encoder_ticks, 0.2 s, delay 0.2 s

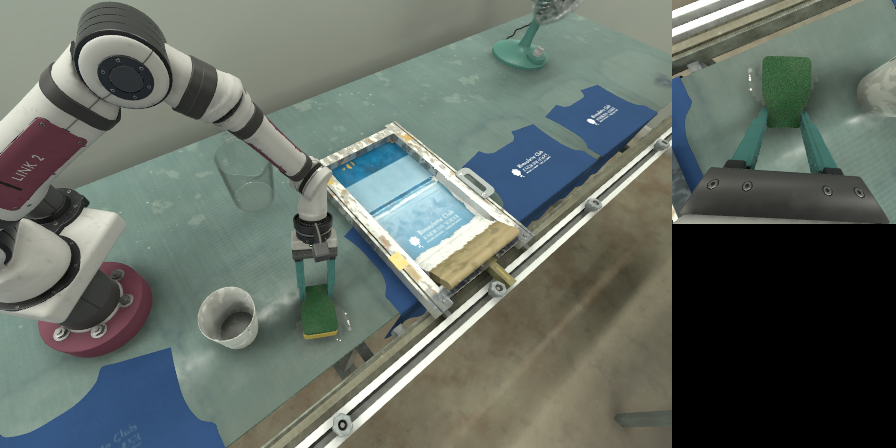R joints -29 51 98 156 -54 149, 398 99 20, 12 -45 -89, -97 -26 0, 44. Camera 444 -130 619, -5 56 -83, 99 15 5
1713,2623,3161,3820,1437,3747,44

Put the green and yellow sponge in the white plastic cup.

1713,2583,3172,3838,1415,3723,42
